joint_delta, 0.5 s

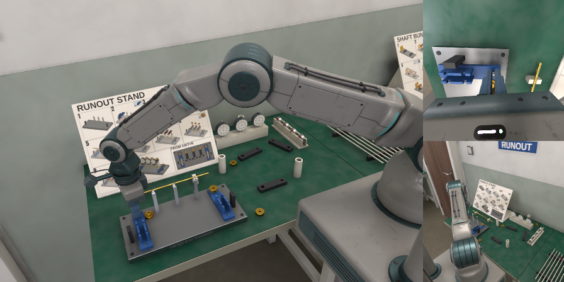R joints -60 65 -3 62 4 53 138, 412 565 47, 0 1 -100, 99 13 0, 5. Torso joints 556. Base. Camera -246 560 668, 79 -28 -55, -37 -93 -6

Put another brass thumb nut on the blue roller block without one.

R492501489500504496530495 B500500500
